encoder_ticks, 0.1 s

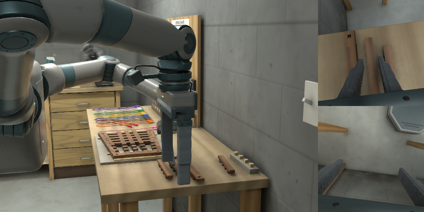R joints -11 120 18 123 -62 78 -142, 429 -423 263, 0 0 -100, 0 100 0, 128. L joints 96 50 -112 102 -66 50 -50, 599 191 52, 1 -50 -87, -100 -1 0, 34. Torso joints 710. Base. Camera 235 -1193 550, 20 96 -19, 98 -21 -1
1919,3417,2250,3448,1339,2932,430,128,3137,2618,772,3209,1293,2614,1480,34,710,0,0,2048

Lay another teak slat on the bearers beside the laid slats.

1916,3416,2249,3450,1336,2929,432,128,3120,2616,765,3202,1286,2597,1471,34,713,0,0,2048
